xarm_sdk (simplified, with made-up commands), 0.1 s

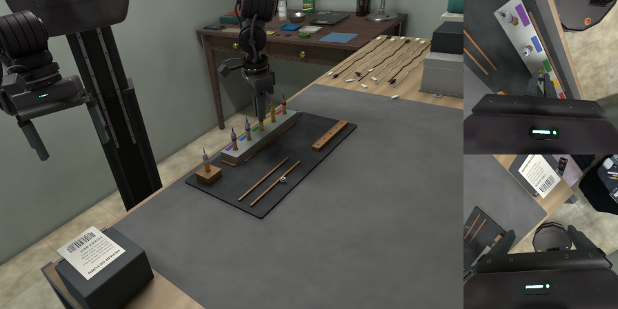R 460 -53 220, 16 7 -99, -16 -98 -10, 110. L 287 391 88, 0 0 -100, -100 2 0, 12. Base. Camera 1133 91 539, -82 20 -54, 31 94 -13
right.set_servo_cartesian([460.3, -52.6, 220.1, -174.5, -8.2, -10.1])
right.set_gripper_position(850)
left.set_servo_cartesian([287.5, 390.7, 88.1, 179.9, -0.1, -91.1])
left.set_gripper_position(90)
base.move(0.0, 0.0, 0.0)

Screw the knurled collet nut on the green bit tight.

right.set_servo_cartesian([460.4, -52.6, 220.1, -174.4, -8.1, -10.1])
left.set_servo_cartesian([287.2, 390.9, 88.0, 179.9, 0.1, -98.7])
left.set_gripper_position(206)
base.move(0.0, 0.2, 0.0)
